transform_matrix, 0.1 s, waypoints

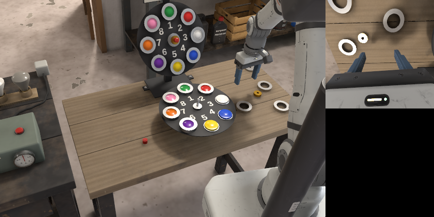R 568 -68 80, 0 0 -100, -28 96 0, 73. Camera -356 446 847, 72 -15 -68, -18 -98 2
matrix: -0.960 -0.281 0.002 0.568 -0.281 0.960 0.002 -0.068 -0.002 0.002 -1.000 0.080; gripper: 0.073

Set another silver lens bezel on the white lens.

matrix: -0.966 -0.258 0.001 0.576 -0.258 0.966 -0.001 -0.101 0.000 -0.001 -1.000 0.069; gripper: 0.074
